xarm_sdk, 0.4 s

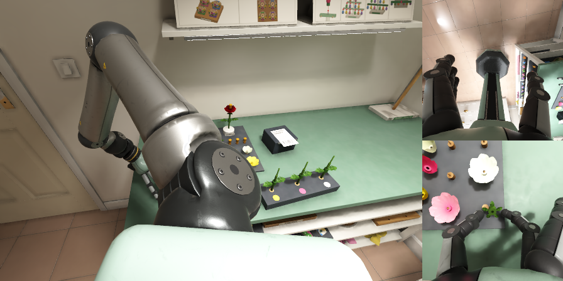R 285 -568 32, -55 -14 -82, -27 96 1, 31, tips 0 -25 145, 23 103 129, 0 24 147, -23 103 129. L 484 33 334, 0 0 -100, 0 -100 0, 126, tips 0 76 145, 23 -74 147, 0 -74 147, -23 -74 147. Base. Head -86 41. Camera 60 -87 643, 5 -76 -65, -100 -7 0
right.set_servo_cartesian([285.0, -568.3, 32.3, 179.1, -34.5, -164.0])
right.set_gripper_position(209)
right.move_thumb(0.0, -25.1, 145.2)
right.move_index(23.0, 102.6, 129.1)
right.move_middle(0.0, 23.5, 146.6)
right.move_ring(-23.0, 103.1, 128.6)
left.set_servo_cartesian([483.8, 32.9, 333.9, -179.9, 0.1, 0.0])
left.set_gripper_position(850)
left.move_thumb(0.0, 75.7, 144.9)
left.move_index(23.0, -74.0, 146.6)
left.move_middle(0.0, -74.0, 146.6)
left.move_ring(-23.0, -74.0, 146.6)
base.move(0.0, 0.0, 0.0)
head.move(-85.8, 40.7)

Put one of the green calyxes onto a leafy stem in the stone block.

right.set_servo_cartesian([285.1, -568.4, 26.8, 179.1, -34.5, -163.9])
right.move_thumb(0.0, -25.0, 145.3)
right.move_index(23.0, 103.2, 128.5)
right.move_middle(0.0, 23.3, 146.9)
right.move_ring(-23.0, 103.3, 129.1)
left.set_servo_cartesian([483.9, 32.8, 333.9, -179.9, 0.2, 0.0])
